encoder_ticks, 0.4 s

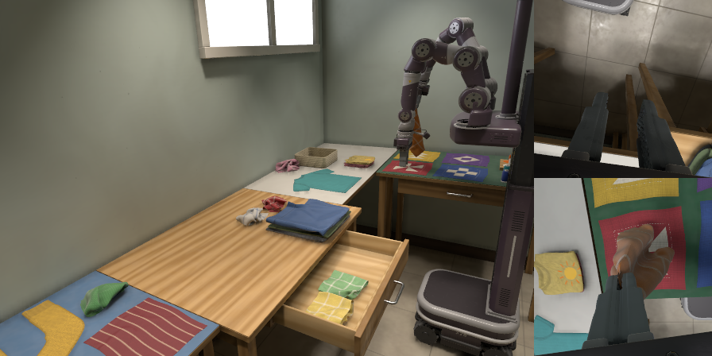R joints 32 21 -1 119 -6 26 -119, 394 -413 1157, 18 -17 -97, -98 -6 -17, 3. L joints -1 15 47 113 2 5 0, 318 184 981, 0 0 -100, -2 100 0, 31. Torso joints 851. Base. Camera -40 1836 1485, 53 -78 -32, -84 -54 -7
2417,2290,2041,3403,1976,2348,688,3,2037,2221,2582,3333,2071,2101,2049,31,851,0,0,2048

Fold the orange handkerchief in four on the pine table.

2403,2265,2032,3410,1971,2369,705,0,2037,2221,2583,3333,2074,2101,2046,31,851,0,0,2048
